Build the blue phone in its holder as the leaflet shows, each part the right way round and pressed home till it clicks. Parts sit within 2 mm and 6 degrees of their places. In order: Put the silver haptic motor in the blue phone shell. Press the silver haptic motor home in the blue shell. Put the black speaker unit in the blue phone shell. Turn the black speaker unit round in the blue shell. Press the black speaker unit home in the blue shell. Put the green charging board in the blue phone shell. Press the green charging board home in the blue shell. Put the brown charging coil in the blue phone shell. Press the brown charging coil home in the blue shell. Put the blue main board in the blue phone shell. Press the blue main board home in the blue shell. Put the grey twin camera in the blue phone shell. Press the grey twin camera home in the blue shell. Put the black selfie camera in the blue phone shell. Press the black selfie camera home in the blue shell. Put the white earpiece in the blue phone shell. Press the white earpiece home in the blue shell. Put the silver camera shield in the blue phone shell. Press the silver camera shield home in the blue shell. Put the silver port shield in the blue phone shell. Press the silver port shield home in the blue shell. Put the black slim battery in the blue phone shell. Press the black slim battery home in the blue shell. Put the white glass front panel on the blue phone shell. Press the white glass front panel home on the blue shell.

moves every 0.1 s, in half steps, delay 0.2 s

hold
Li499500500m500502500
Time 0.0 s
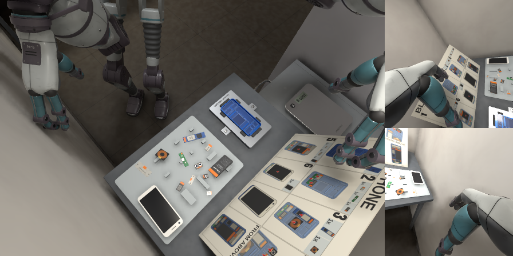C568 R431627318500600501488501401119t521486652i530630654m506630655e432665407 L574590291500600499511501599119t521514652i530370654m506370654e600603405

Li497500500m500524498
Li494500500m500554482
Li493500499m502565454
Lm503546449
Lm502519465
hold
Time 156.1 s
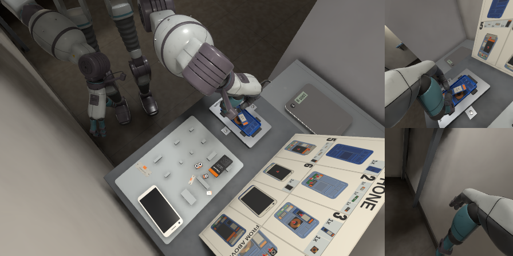C568 R419729350500600500478500402119t521486652i530630654m506630654e334643442 L544652328504600493419499441003t524459634i527427635m509444579e470642409

L506504506502482497500e479490473
L503500502
Lt502490495i501507497
hold
hold
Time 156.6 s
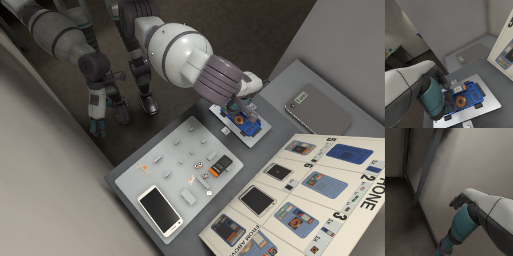C568 R419729350500600500478500402119t521486652i530630654m506630654e334643442 L546653330507600494433500426003t524459634i527427635m509444579e464639403

hold
hold
L502506501498498503500
L503512499494496506500e504500500
L503514499494496506500e507500504
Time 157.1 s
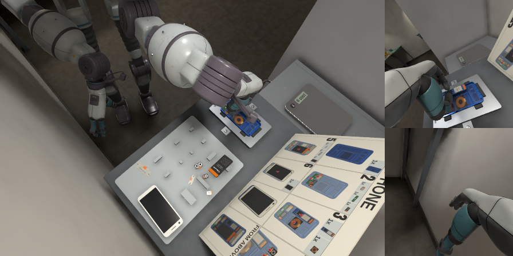C568 R419729350500600500478500402119t521486652i530630654m506630654e334643442 L547653330507600494433501426003t525459634i527427636m509444579e464639403

L503512499495498504500e506502506
L500510500e504502505
L500508500e504504505
L500504500
hold
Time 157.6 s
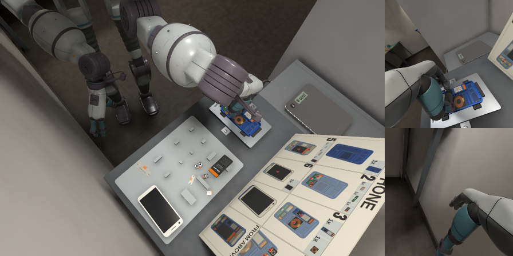C568 R419729350500600500478500402119t521486652i530630654m506630654e334643442 L547656330503600491434495425003t525459634i527427636m509444579e466640404

hold
hold
L500498500t500495498i500504498
L500496500t500500501i500501500
L501492498t500501500i500499500
L500486500e492494490
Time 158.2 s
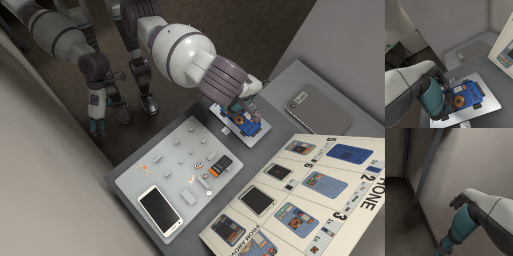C568 R419729350500600500478500402119t521486652i530630654m506630655e334643442 L547656330503600491434495425003t524459634i527427636m509444579e466640404

L500478500t500502499i500498500e486492485
L498474499t500504500i499495500m500501506e484490481
L497470493501508503500t500507500i499492500m500500507e490492485
L490468485499518506500t500509500i499490500m500500507e496494488
L484474476501530510500t500510500i499489500m500500507e507498497
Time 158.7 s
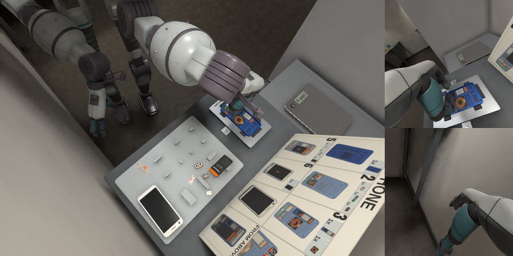C568 R419729350500600500478500402119t521486652i530630654m506630654e334643442 L547650330502600491433495426010t524464634i526421636m509445584e463638400

L478488471502540513500t499511502i498489500m500501506e516504505
L477492468502540513500t497511508i497490505m500501505e520504505
L478496471503534511500t496511513i498493509e517502503
L482496475502522508500t498509514i497491514
L486498480t500509511i498490513
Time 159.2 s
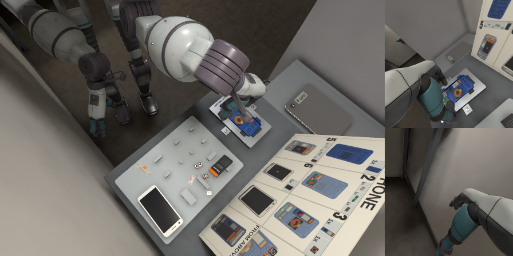C568 R419729350500600500478500402119t521486652i530630654m506630655e334643442 L541647323491599494415489448035t522481642i523404641m509446593e467638400

L490500489t502508506i499492508
Lt502505503i500495503
Lt502502501
Lt501501500
Lt498501500
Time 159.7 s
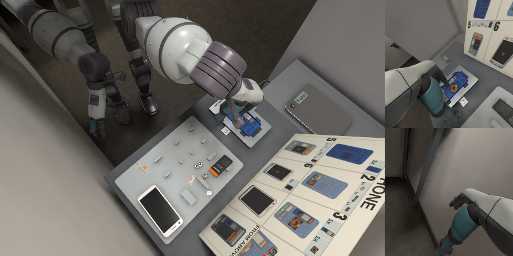C568 R419729350500600500478500402119t521486652i530630654m506630654e334643442 L539646320489599494413487452052t523492654i521392654m509446593e466637399

hold
hold
L501510498e507504509
L501518498e512508514
L503520499e514508515
L501514498e512506514
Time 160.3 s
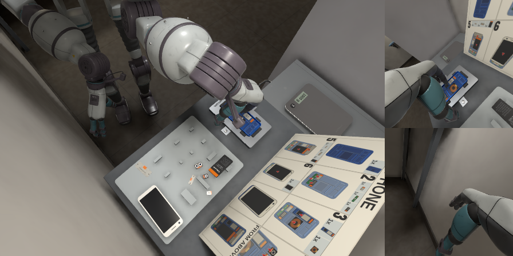C568 R419729350500600500478500402119t521486652i530630654m506630655e334643442 L539648320489599494413488452053t521493654i521392655m509446593e468638400

L501510498e512504512
L498512499e507506511
L497514501500500500500e507506511
L497520501e506506513
L500524500e506506513
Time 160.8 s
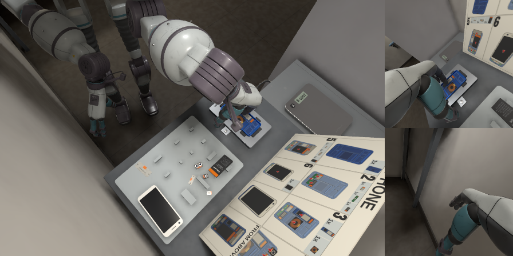C568 R419729350500600500478500402119t521486652i530630654m506630655e334643442 L539650320490599494413489452054t521493654i521391654m509446593e471639403

L500526500e503506511
Li501501501e500506507
hold
hold
hold
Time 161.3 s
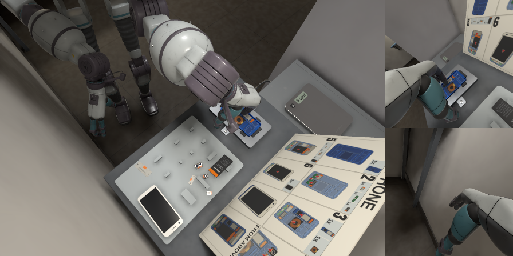C568 R419729351500600500478501402119t521486652i530630654m506630655e334643442 L539651320493600495413492452053t521493654i521392654m509446593e473640404

L498504499e477496488
L494486494497502510500e464490474
L477470472493504508500i501499500e461484465
L458460449491508504500e472480465
L436470427487510502500i499500500e492484474
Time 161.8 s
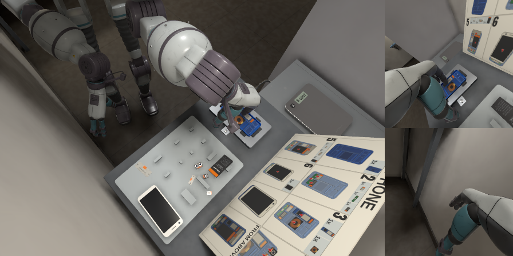C568 R419729350500600500478500402119t521486652i530630654m506630654e334643442 L538649318490599494412489453053t521493654i522392655m509446593e468639401

L423490414487514502500i499500500e513492487
L420502408486514501500e530494492
L421502406486514501500e546492490
L428502417487514502500e553490490
L435504429489512503500e556488489
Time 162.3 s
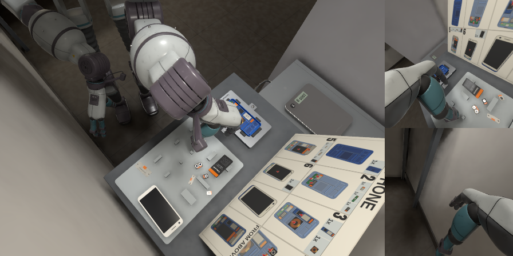C568 R419729350500600500478500402119t521486652i530630654m506630654e335643442 L519644297489598485408484464053t521493654i521392655m509446593e472636396

L451502445489510503500e548488489
L467500462e537490492
L484504481496504502500e521496496
L493500491
hold
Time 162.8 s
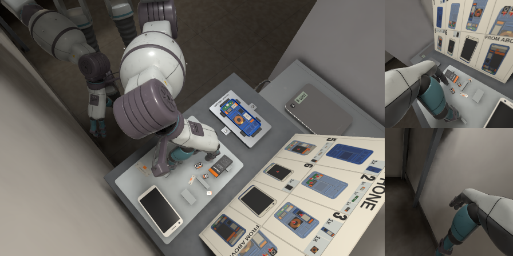C568 R419729350500600500478500402119t521486652i530630654m506630655e334643442 L508645284488597480406482472053t521493654i521392655m509446593e482633393

L500500500499500502500
hold
hold
hold
L500514500e516502508
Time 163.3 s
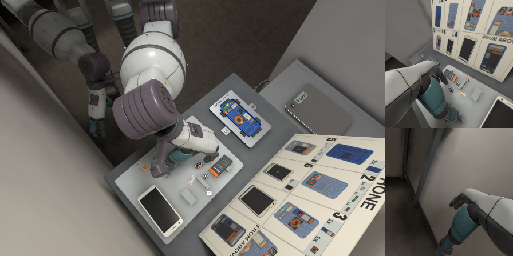C568 R419729350500600500478500402119t521486652i530630654m506630654e334643442 L508645284487597479406481473053t521493654i521392655m509446593e482633393

L500528500e530502513
L502534501e527504514
L501528498
L500520500
L498510499
L495504497
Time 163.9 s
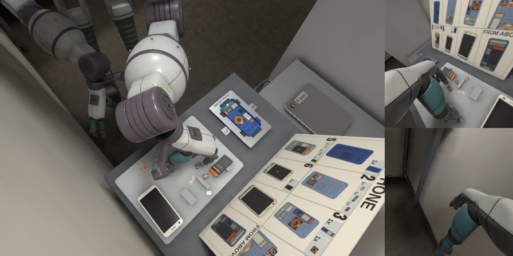C568 R419729350500600500478500402119t521486652i530630654m506630655e334643442 L508651283487597479406481473053t521493654i521392655m509446593e486634395

L489502496
L482502491e499496495
L478500489e506494494
L481500489e511494493
L485500494e512494496
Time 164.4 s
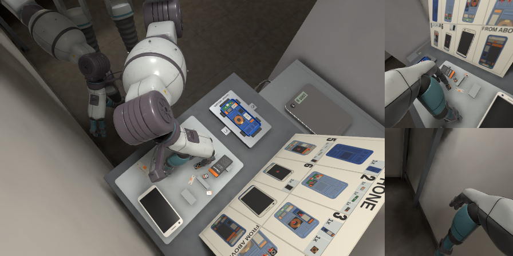C568 R419729350500600500478500402119t521486652i530630654m506630655e334643442 L505652282487597479406481473053t521493654i521392655m509446593e486633394

L495498497e511496497
L500492500
L502482501
L500468500e482498491
L500464500e462500489
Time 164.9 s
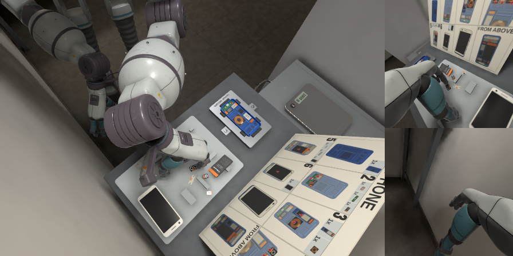C568 R419729350500600500478500402119t521486652i530630654m506630655e334643442 L503651281487597479406481473053t521493654i521392655m509446593e488632393

L499476502e456502492
L499486502e473502495
Le489500498
hold
hold
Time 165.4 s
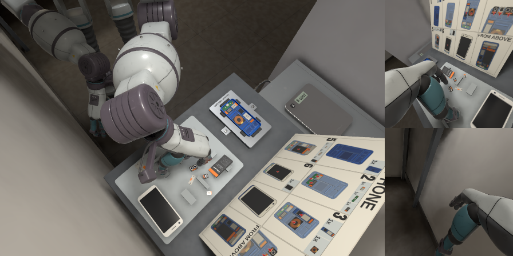C568 R419729350500600500478500402119t521486652i530630654m506630654e334643442 L503644281486597479406481473053t521493654i521392655m509446593e481632391

hold
hold
hold
L506504501505494496500t500498500i500502500e466498491
L514510504511488490500t500495499i500506497e435494480
L518520509520480486500t501492495i501509492e415486468
